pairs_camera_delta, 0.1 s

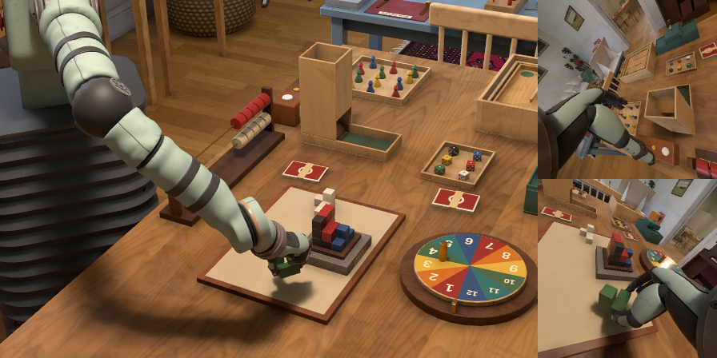R 35 157 1577, -7 66 75, 92 -25 30, 22, tips 13 16 104, 13 62 105, 6 37 53. L 40 -392 1933, 4 84 53, -96 19 -22, 81, tips 13 10 103, 18 -89 104, 3 -89 105. Base. Camera 1038, -5 -84 -53

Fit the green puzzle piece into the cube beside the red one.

R: position x=-3 y=-5 z=+3 rotation rx=-8.5 ry=-10.0 rz=-12.1 grip=-15 thumb thumb_x=+1 thumb_y=+17 thumb_z=-3 index index_x=+2 index_y=-16 index_z=-4 middle middle_x=+0 middle_y=+0 middle_z=+0 | L: position x=+0 y=+0 z=+0 rotation rx=+0.0 ry=+0.0 rz=-0.1 | base forward=+0 left=+0 turn_left=+0.0
